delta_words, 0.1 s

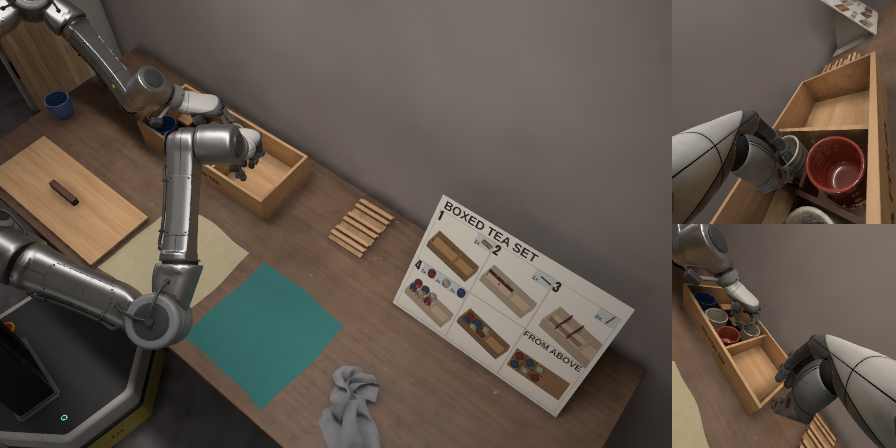R -226 1078 886, 0 100 0, 23 0 97, 21, tips 16 32 134, 25 69 135, 7 69 135, -11 43 71. L -333 1227 1132, 20 98 3, -97 21 -12, 3, tips 17 -40 134, 26 -60 135, 7 -60 136, -11 -46 60. Base. Camera 1300, -2 83 56, 100 2 0

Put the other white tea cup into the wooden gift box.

R right 0t500500500i500500500r500500500 L right 0 open 1t500500499i500500500m501499500r500500500 B500500500
